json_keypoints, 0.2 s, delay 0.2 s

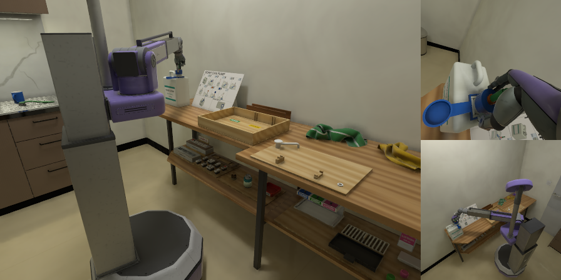R 530 712 1058, 0 -1 -100, 47 88 -1, 57, tips 15 12 122, 24 84 123, 6 84 123, -8 32 78, -18 32 70. Base. Camera -177 -1100 1254, 44 82 -37, 88 -48 -2
{"arm": {"points": [529.4, 713.2, 1178.3, 511.9, 678.0, 1058.5, 547.9, 745.9, 1058.0], "thumb": [15.3, 11.8, 121.8], "index": [23.7, 83.8, 123.1], "middle": [6.4, 83.7, 123.0], "ring": [-8.5, 31.6, 78.4], "little": [-18.2, 32.4, 69.9]}, "base": [0.0, 0.0, 0.000]}

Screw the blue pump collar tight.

{"arm": {"points": [530.1, 712.9, 1178.5, 536.0, 675.4, 1058.6, 524.6, 749.8, 1058.4], "thumb": [15.3, 12.8, 121.8], "index": [23.7, 82.8, 123.0], "middle": [6.4, 81.7, 123.0], "ring": [-8.5, 31.6, 78.3], "little": [-18.1, 32.5, 70.3]}, "base": [-0.1, -0.1, 0.000]}
